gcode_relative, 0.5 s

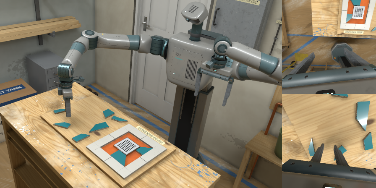R 683 -428 65, 0 0 -100, 61 79 0, 42. L 444 273 328, 0 0 -100, 0 -100 0, 128. Camera 1594 582 974, -74 -44 -50, -55 83 8

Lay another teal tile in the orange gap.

T1 G91 G1 X-12.6 Y-71.4 Z-8.3 A0.1 B-0.2 C10.4 S42.4
T2 G91 G1 X0.0 Y-0.5 Z0.1
